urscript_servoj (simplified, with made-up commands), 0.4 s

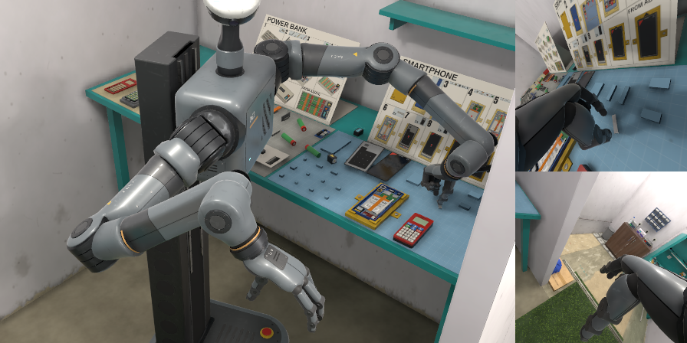R joints -36 55 63 136 83 -88 8, 351 -495 253, 0 0 -100, 100 0 0, 96, tips 17 -13 122, 29 106 123, 6 107 125, -18 107 121. L joints 88 39 -109 54 -83 97 -29, 603 237 37, 0 0 -100, 53 -85 0, 13, tips 16 -26 123, 25 -67 125, 6 -44 75, -13 -40 67. Torso joints 666. Base. Camera 519 -1188 1026, -25 78 -57, 95 32 2
right: servoj([-0.6224, 0.9648, 1.1019, 2.3731, 1.4420, -1.5358, 0.1317])
right: rq_move(0)
right: set_thumb([0.017, -0.013, 0.122])
right: set_index([0.029, 0.106, 0.123])
right: set_middle([0.006, 0.107, 0.125])
right: set_ring([-0.018, 0.107, 0.121])
left: servoj([1.5435, 0.6816, -1.8957, 0.9472, -1.4414, 1.6931, -0.5086])
left: rq_move(219)
left: set_thumb([0.016, -0.026, 0.123])
left: set_index([0.025, -0.067, 0.125])
left: set_middle([0.006, -0.044, 0.075])
left: set_ring([-0.013, -0.040, 0.067])
set_torso([0.666])
set_base([0.000, 0.000, 0.0000])

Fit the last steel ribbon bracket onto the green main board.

right: set_index([0.029, 0.106, 0.124])
left: servoj([1.5483, 0.6897, -1.9157, 0.9786, -1.4998, 1.6333, -0.6122])
left: rq_move(218)
left: set_thumb([0.016, -0.025, 0.123])
left: set_index([0.025, -0.068, 0.125])
set_base([0.000, 0.000, 0.0002])
